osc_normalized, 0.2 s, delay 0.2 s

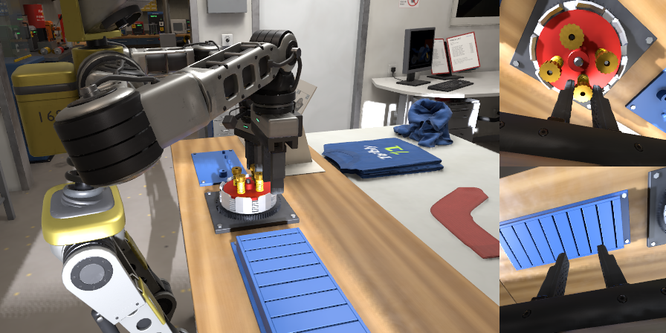R 261 -384 201, 1 0 -100, 19 98 1, 40. L 359 -95 105, 0 0 -100, -20 98 0, 23. Base. Camera -13 -915 468, 37 85 -37, 91 -41 -2

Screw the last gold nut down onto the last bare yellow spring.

[0.000, 0.000, 0.000, 0.000, 0.000, 0.000, 0.27, 0.001, -0.001, -0.002, 0.000, 0.000, -0.671, 0.99, 0.000, 0.000, 0.000]
